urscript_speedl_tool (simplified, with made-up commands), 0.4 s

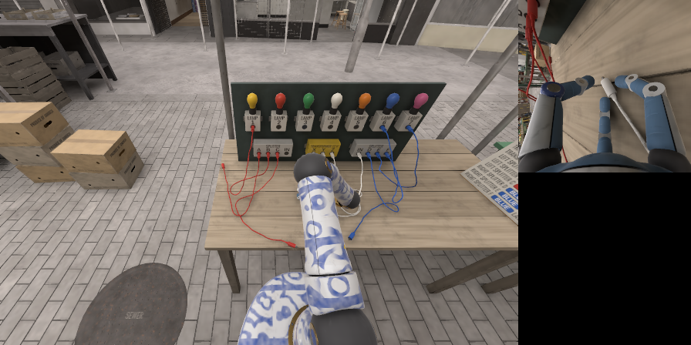R 207 751 608, -54 56 63, 36 83 -43, 36, tips 0 -26 146, 22 13 147, -23 14 147. Base. Head 0 46. Camera 774, 0 72 70, 100 0 0

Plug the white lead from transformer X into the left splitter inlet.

speedl(in_tool([-0.010, 0.013, 0.017, 0.01, 0.24, 0.16]), a=5)
rq_move(182)
set_thumb([0.000, 0.000, 0.000])
set_index([0.000, 0.000, 0.000])
set_middle([0.000, 0.000, 0.000])
set_base([0.000, 0.000, 0.000])
set_head([0.00, 0.00])
